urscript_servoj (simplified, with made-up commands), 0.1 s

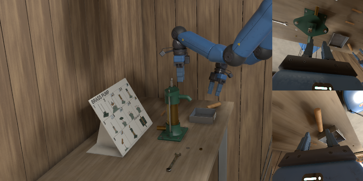R joints 41 15 67 22 -86 -99, 459 -438 883, 21 31 -93, -82 57 0, 51. L joints -28 32 78 1 -110 -147, 554 -35 1074, -1 -1 -100, 8 -100 1, 30. Torso joints 845. Base. Camera 126 1576 1497, 37 -89 -27, -93 -37 -6
right: servoj([0.7222, 0.2677, 1.1700, 0.3874, -1.4945, -1.7308])
right: rq_move(115)
left: servoj([-0.4801, 0.5641, 1.3584, 0.0155, -1.9207, -2.5720])
left: rq_move(173)
set_torso([0.845])
set_base([0.000, 0.000, 0.0000])

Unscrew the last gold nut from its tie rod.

right: servoj([0.7217, 0.2660, 1.1735, 0.3876, -1.4958, -1.7299])
left: servoj([-0.4883, 0.6757, 1.1863, 0.0071, -1.8661, -2.7678])
set_base([0.000, 0.000, 0.0001])
